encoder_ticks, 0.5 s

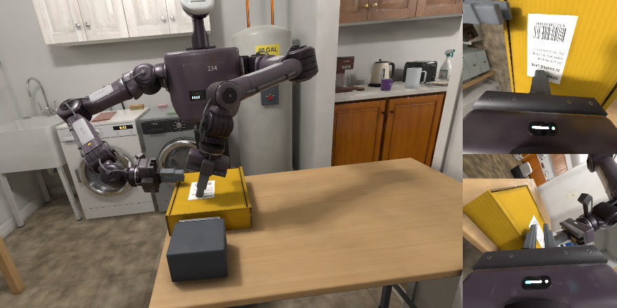R joints 29 71 -62 107 -18 49 -30, 401 -114 95, 5 99 -10, 34 8 94, 14. L joints 94 17 -103 86 -60 13 -22, 500 -52 79, -2 -35 -94, 5 94 -35, 0. Torso joints 682. Base. Camera 1169 -1 436, -93 7 -35, 10 99 -8
2376,2858,1343,3268,1840,2602,1710,14,3119,2240,881,3023,1366,2190,1803,0,682,0,0,2048

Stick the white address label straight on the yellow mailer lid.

2441,2926,1322,3342,1754,2509,1549,14,3116,2238,878,3019,1368,2189,1802,0,682,0,0,2048
